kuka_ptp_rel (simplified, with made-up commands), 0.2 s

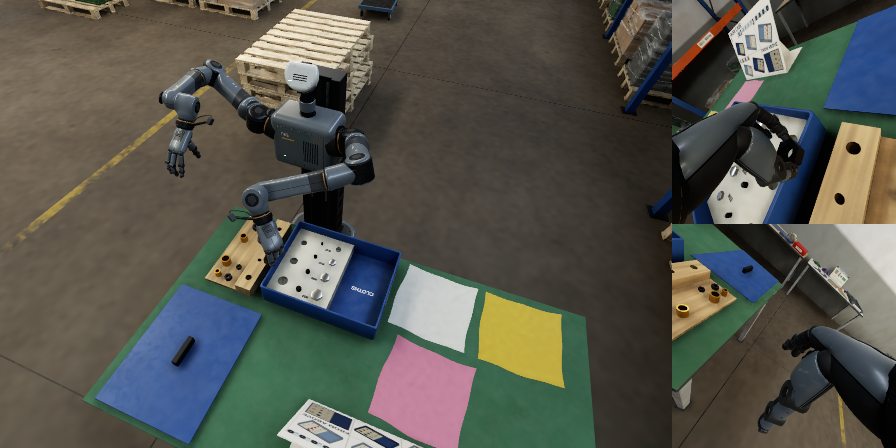R joints 80 129 -63 123 -71 63 -162, 429 -331 1059, 0 0 -100, 100 0 0, 96, tips 17 -13 122, 29 106 123, 6 107 125, -18 107 121. L joints 104 51 -94 99 77 -95 121, 636 133 966, 0 0 -100, -58 -81 0, 18, tips 16 -22 124, 25 -68 125, 6 -44 64, -13 -42 57. Torso joints 534. Base. Camera 1229 587 1985, -61 -23 -76, -38 92 3

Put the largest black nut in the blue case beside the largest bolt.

R: PTP_REL {A1 -0.01, A2 -0.07, A3 0.04, A4 -0.04, A5 -0.03, A6 0.05, A7 0.03}
L: PTP_REL {A1 -0.59, A2 3.05, A3 -1.13, A4 -0.97, A5 -0.41, A6 1.10, A7 -1.83}
L: GRIP(2.5)
